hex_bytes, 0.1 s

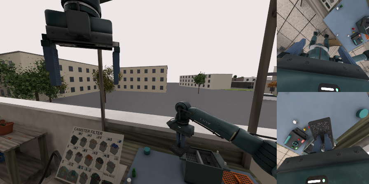R 232 355 466, -1 100 0, -61 0 79, 11. L -113 1 210, 0 100 0, 96 0 29, 110. Base. Camera 608, 0 14 99, 100 0 0

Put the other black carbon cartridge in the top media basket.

6E37738488087FB638ECB800800800800800800000800800800
